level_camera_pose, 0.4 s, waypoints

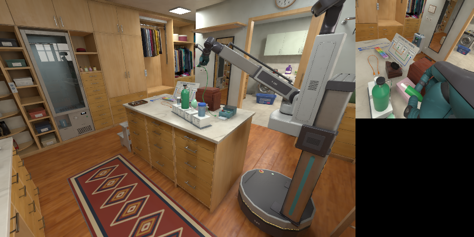R 183 85 1343, -38 92 12, 30 0 95, 0, tips 19 36 103, 19 60 104, 7 32 70, -8 29 63, -17 31 56. Base. Camera 1475, -1 39 92, 100 3 0
R546521586462592512530500595000t500500500i500500500m500500500r500500500l500500500 B500500500

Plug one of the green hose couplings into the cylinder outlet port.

R546522586462592512530500595000t501511493i502489494r500500499l501500501 B500501500
